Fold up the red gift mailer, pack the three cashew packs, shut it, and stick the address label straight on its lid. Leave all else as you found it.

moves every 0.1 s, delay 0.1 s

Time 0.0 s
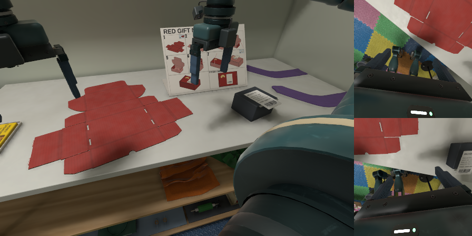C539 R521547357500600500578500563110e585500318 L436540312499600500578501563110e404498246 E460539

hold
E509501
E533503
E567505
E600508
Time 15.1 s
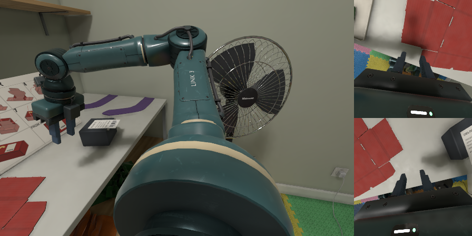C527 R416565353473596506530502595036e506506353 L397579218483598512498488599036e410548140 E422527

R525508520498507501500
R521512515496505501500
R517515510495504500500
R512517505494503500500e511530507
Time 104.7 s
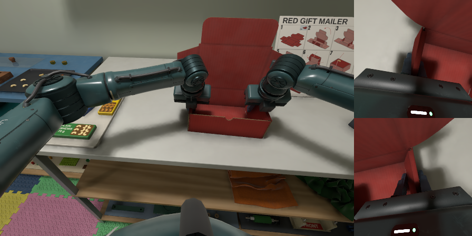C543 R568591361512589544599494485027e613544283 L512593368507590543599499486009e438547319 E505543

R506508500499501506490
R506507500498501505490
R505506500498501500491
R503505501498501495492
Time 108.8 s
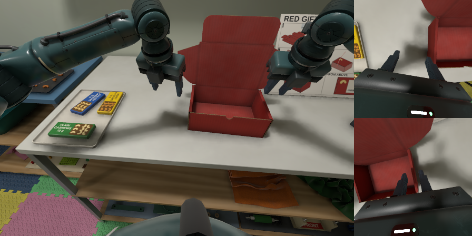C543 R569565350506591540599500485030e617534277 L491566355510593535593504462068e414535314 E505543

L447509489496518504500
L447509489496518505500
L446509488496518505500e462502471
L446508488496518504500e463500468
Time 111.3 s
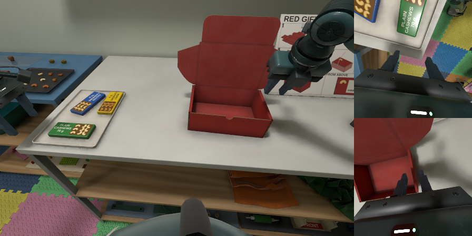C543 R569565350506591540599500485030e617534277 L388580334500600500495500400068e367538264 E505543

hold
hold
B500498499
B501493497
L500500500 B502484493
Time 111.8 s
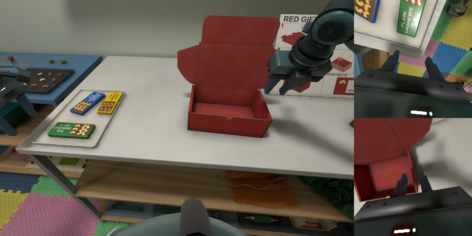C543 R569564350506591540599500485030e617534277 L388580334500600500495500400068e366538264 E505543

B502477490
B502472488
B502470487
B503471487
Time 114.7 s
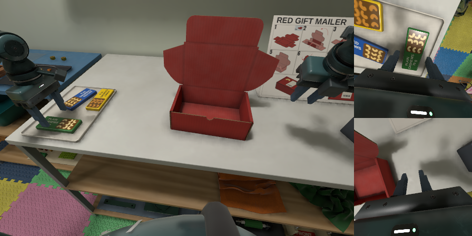C543 R583565340511591539596500472030e622534262 L401587346500600500484500401068e371539279 E512543

L500512500
L499511500
L500507500
hold
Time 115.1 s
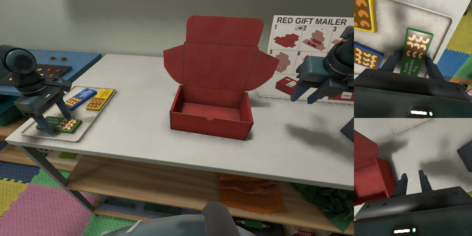C543 R583565340511591539596500472030e622534262 L401594346500600500484500401068e371540278 E512543

hold
L500499500500500500478
hold
hold
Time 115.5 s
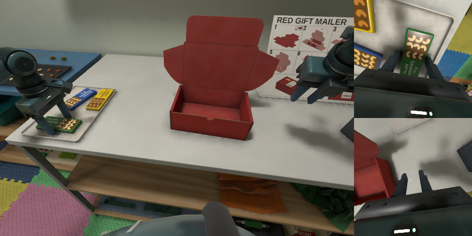C543 R583565340511591539596500472030e622534262 L401594346500600500484500401063e371540278 E512543

L500500500
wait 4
L499500500
hold
hold
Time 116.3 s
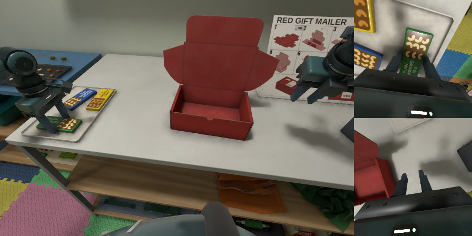C543 R583565340511591539596500472030e622534262 L401594346500600500484500401055e371540278 E512543

hold
R499495503500492498513 L500495500
R497491506500485497500 L500486500
R496489507500482496500 L502469500
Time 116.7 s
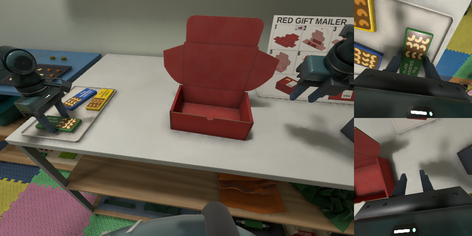C543 R583563341510591540598498480039e622534262 L401593346500600500484500401055e371540278 E512543

R497489507500481496500 L506456500
R497488507500481496500 L519456501
R497489507500481496500 L532463503
R496489507500482495500 L542472504499501500500
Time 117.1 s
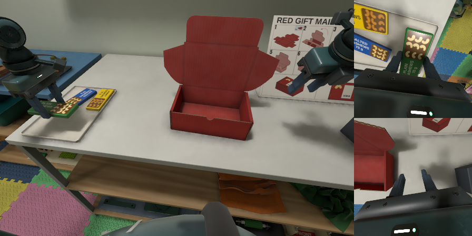C543 R582559343504591541600494504043e621533263 L405578347500600500484500401055e372539281 E512543

R496489507501482496500 L548478503
R497489507501482496500 L550481503500501500500e519496531
R497490506500482496500e499497501 L550482503e521492530
R497489506500481496500e496494505 L551484503500501499500e523487529
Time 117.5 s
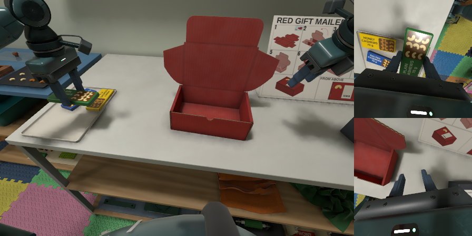C543 R580554347498591542593487534043e620531265 L426567348499600500483500401055e379538293 E512543

R497489507500481496500e495494506 L551488503e524483527
R497489507500482495500 L552491504500501500500e527481526
R496489506500482495500 L553493504e529483525
R496489506500482496500 L553494503500501500500e533485525
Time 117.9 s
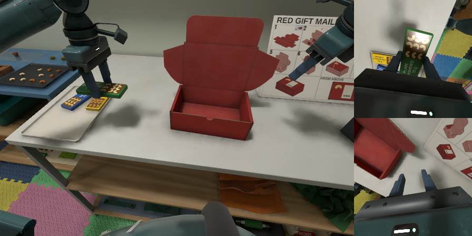C543 R579549350492591540579481558043e618529267 L448562349499600500482500402055e390531305 E512543

R497489506500481496500 L553495503e534482522
R497489506500481496500 L553496503e536484520
R497489506500482496500 L552496504501501499500e540489520
R496490507501482496500 L552499504e541493518
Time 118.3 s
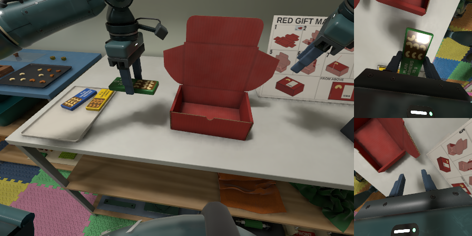C543 R577545352487592538562478575043e615526270 L468560350499600500481499402055e405524315 E512543

R495490508501482496500 L552503503500501500500
R495490509500482496500 L552507503500501500500
R493490511500482496500 L552510503
R486494519500485496500 L551511503501501499500
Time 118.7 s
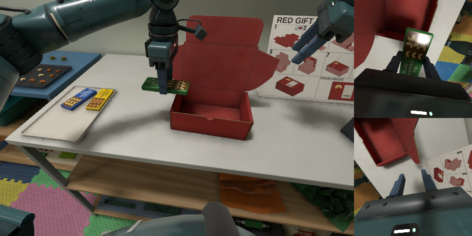C543 R575540356482593533535475590043e611524275 L493561352500600500479499402055e424522322 E512543

R481497526500489497500 L551512503
R485500519 L550515503500501500500e547501502
L548519502
R501500500501500500500 L540528501
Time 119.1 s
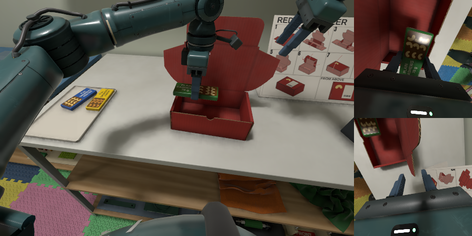C543 R569539364481593530522474594043e601521283 L515567352499600499478499402055e445524325 E512543

L530539501
L516547502
L506548502
L500536501
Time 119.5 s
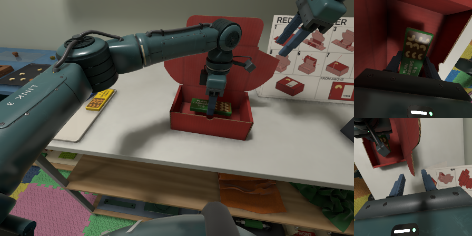C543 R569539364481593531521473594043e601521283 L526584353500600499478499402055e457531324 E512543

L499520500
L499511500
L500510500
L500507500
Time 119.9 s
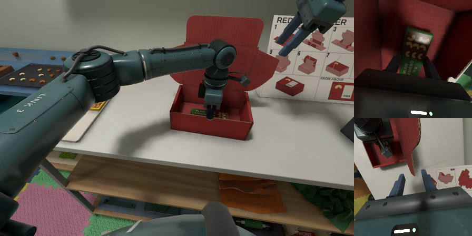C543 R569539364481593531521473594043e601521283 L526593353500600500478500402055e457538325 E512543

L500502500500500500513
hold
hold
hold
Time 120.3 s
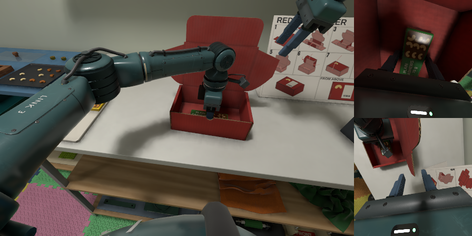C543 R569539364481593531521473594043e601521283 L526594353500600500478500402068e457538325 E512543

hold
L500500500
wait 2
L500478500
L500456499
L497445498
L492449497
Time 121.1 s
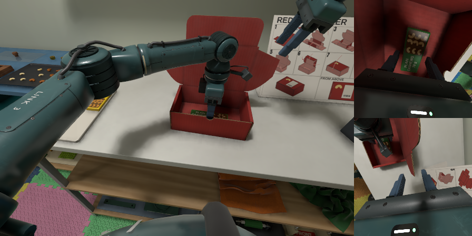C543 R569539364481593531521473594043e601521283 L526585353500600500478500402068e457534325 E512543

L478458495500496500500
L464469494500491500500e464484502
L454482495500487500500e454490501
L449491496499485500500e451496499
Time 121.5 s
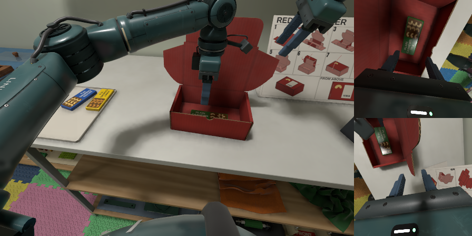C543 R569539364481593531521473594043e601521283 L517567351500600500484500401068e448526325 E512543

R500500500 L447496496499484500500e448499495
L446497496499483501500e450501492
L446498498500483501500
L446499502500483500500
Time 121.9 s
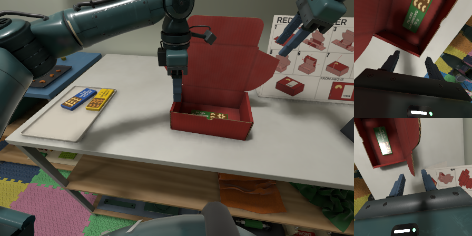C543 R569539364481593531521473594043e602521283 L498564350501600500504500400068e427525323 E512543

L446501506499483500500
L447502509499483501500
L448503512499483501500
L448504513500483500500e470502483
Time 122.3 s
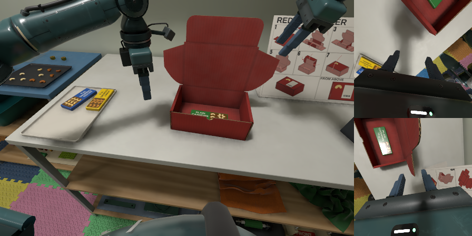C543 R569539364481593531521473594043e602521283 L475564351500600500529500404068e408527317 E512543

L448504513500483500500e471500481
L448503513500483500500
L449503514500484501500
L449504516500484501500
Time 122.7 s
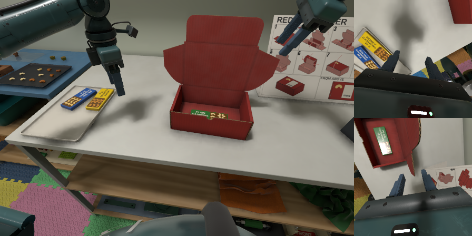C543 R569539364481593531521473594043e601521283 L450565357501600500554500416068e396528309 E512543

L450506519500483501500
L452508522500483500500
L454509525500484500500
L455510527500485501500
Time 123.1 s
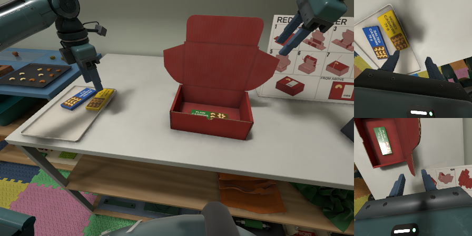C543 R569539364481593531521473594043e601521283 L429568366500600500573500432068e390530305 E512543

L456510528500485501500e506499506
L457512528501485501500e508498507
L463519524501487501500
L472526519501490501500
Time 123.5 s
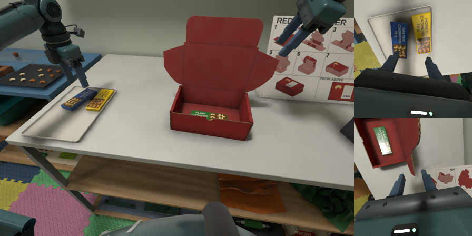C543 R569539364481593531521473594043e602521283 L412572376500600499585499448068e392531307 E512543

L485519511501494500500
L495507504
hold
hold
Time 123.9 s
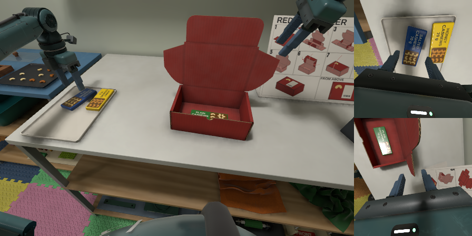C543 R569539364481593531521473594043e602521283 L402580383501600500591499459068e394533309 E512543

hold
L500518500
L500534501
L499532501
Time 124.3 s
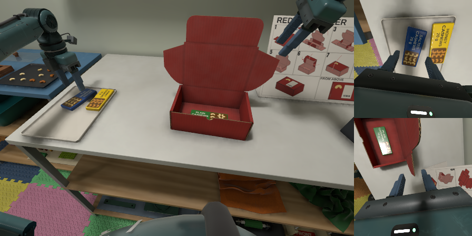C543 R569539364481593531521473594043e601521283 L402582383500600500591500459068e394534309 E512543

L500519500
L501512500
L500510500
L500507500
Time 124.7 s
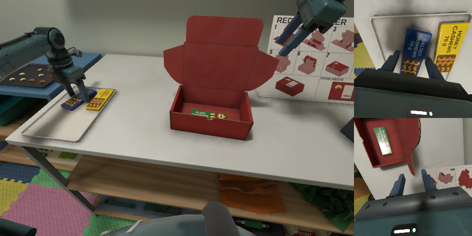C543 R569539364481593531521473594043e601521283 L402592383500600500591500459068e394539309 E512543

hold
hold
L500500500500500501478
hold
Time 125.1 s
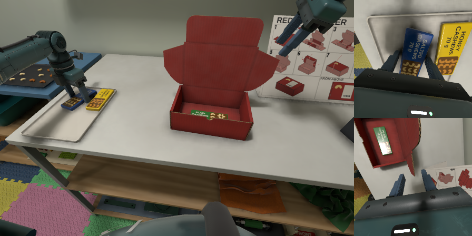C543 R569539364481593531521473594043e601521283 L402594383500600500591500459068e394539308 E512543

L500499500500500500500
hold
hold
L500500500
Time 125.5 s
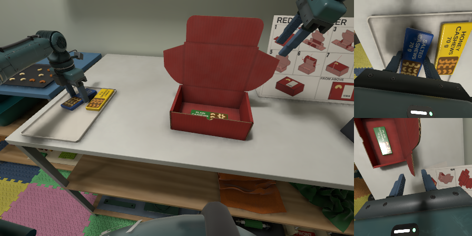C543 R569539364481593531521473594043e602521283 L402594383500600500591500459055e394539308 E512543

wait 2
L500494500
L501486500
L502470499
L505457497500502500500e500481500
L516457489500506500500
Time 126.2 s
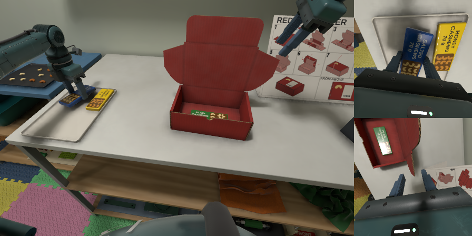C543 R569539364481593531521473594043e602521283 L403588383500600500591500459055e394537308 E512543

L529467480499511500500
L537479474499515500500
L541486472499516499500
L543488472499516499500
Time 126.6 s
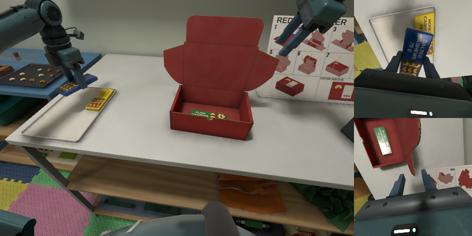C543 R569539364481593531521473594043e602521283 L413573375500600500584501446055e390532305 E512543

L545489472500517499500e498496498
L547490474500517500500e502494501
L548492477499518500500
L550493482499518500500
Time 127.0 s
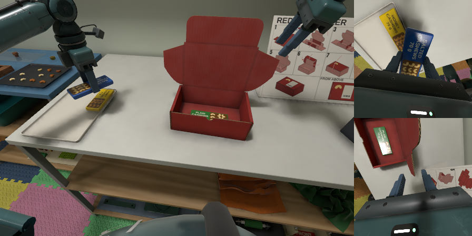C543 R569539364481593531521473594043e602521283 L432569363500600501569501427055e389530304 E512543

L552494485499518499500
L552495486500518499500
L552495486500518499500e524495517
L552495487500518500500e529491518
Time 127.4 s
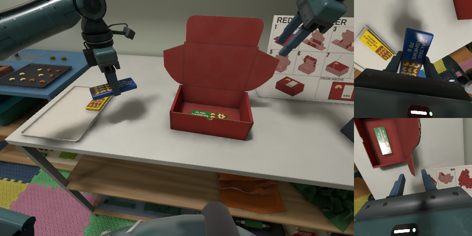C543 R569539364481593531521473594043e601521283 L453566356500600500547500412055e397529310 E512543

L552495488500518500500
L552497491500519500500
L552498494500518499500
L552500499500517499500
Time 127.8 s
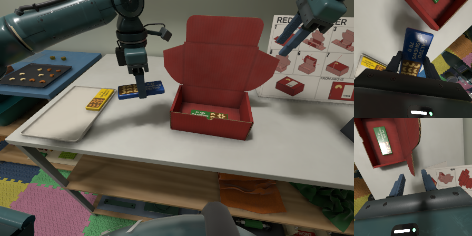C543 R569539364481593531521473594043e601521283 L472564351499600500525500403055e411526318 E512543

L553502502500518499500
L553503504500518500500e549495511
L553504505501516500500
L552506504501514500500
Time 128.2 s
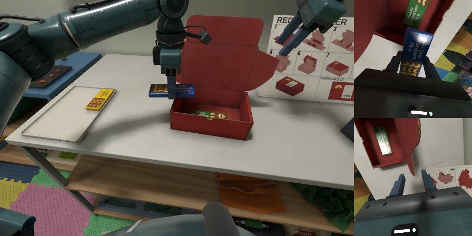C543 R569539364481593531521473594043e601521283 L498565351500600499495499400055e430525324 E512543

L550511503500511499500
L546520503500507499500
L539530502
L525541502
